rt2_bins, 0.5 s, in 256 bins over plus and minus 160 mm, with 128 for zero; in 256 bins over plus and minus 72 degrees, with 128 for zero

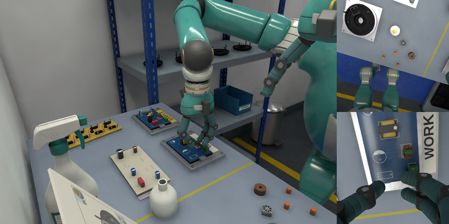R 369 -348 66, -2 1 -100, -94 34 2, 18, tips 0 -18 145, 12 17 146, -12 17 147. L 431 -85 282, 0 0 -100, 0 -100 0, 126, tips 0 75 145, 12 -74 147, -12 -74 147. Camera 828 -15 435, -65 -62 -44, -68 73 -3

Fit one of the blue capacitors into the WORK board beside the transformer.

0 211 114 121 127 126 81 218 128 128 128 128 128 128 128 128 128 128 128 128 128 128 128 0 128 128 128 128 128 128 128 128 128
